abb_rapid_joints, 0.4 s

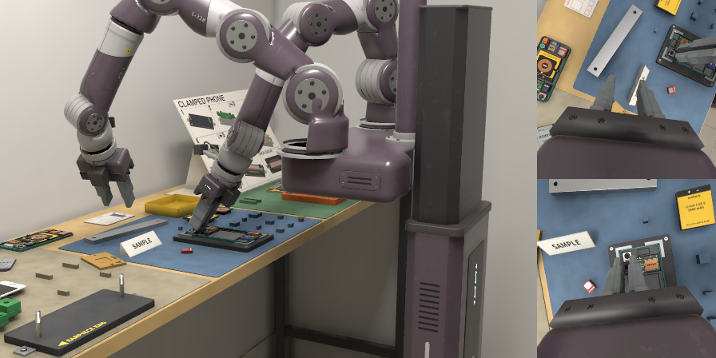R joints -56 15 73 66 -78 26 -51, 372 104 42, 53 1 -85, 0 -100 -1, 13. L joints 24 50 -2 104 49 45 39, 476 243 111, 14 -53 -84, -97 -25 -1, 39. Torso joints 719. Base. Camera -515 1416 455, 47 -86 -20, -88 -48 0
T_ROB_R: MoveAbsJ [-56.3,15.2,73.5,66.1,-78.4,26.4,-51.1], vmax, fine, tool0;
T_ROB_R: g_MoveTo 13.1;
T_ROB_L: MoveAbsJ [24.0,50.0,-2.0,104.3,49.4,45.2,38.9], vmax, fine, tool0;
T_ROB_L: g_MoveTo 39.0;
Set_torso [718.8];
Set_base [0.0,0.0,0.0];

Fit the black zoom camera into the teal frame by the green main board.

T_ROB_R: MoveAbsJ [-56.2,16.0,74.5,64.8,-79.5,26.3,-49.8], vmax, fine, tool0;
T_ROB_R: g_MoveTo 10.0;
Set_base [0.0,0.1,0.0];
